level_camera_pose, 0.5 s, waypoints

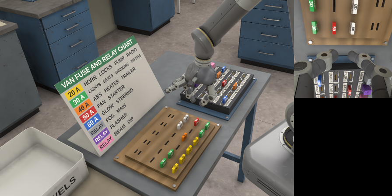R 139 709 951, -8 99 6, -81 -11 57, 18, tips 0 -22 176, 30 125 157, 0 20 178, -30 124 157. Camera 799, -5 58 81, 100 9 0
R535677488492599506419489557018t500500500i500500500m500500500r500500500

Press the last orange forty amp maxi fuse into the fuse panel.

R520680460492599506418490557018t500501500
